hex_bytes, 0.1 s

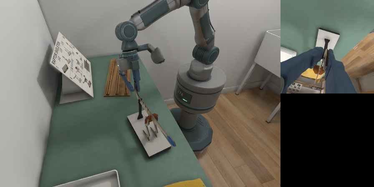R -18 464 555, 16 94 -31, 90 -1 43, 12. Camera 649, 0 66 75, 100 0 0

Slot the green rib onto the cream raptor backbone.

7F18077E5800800800CD3
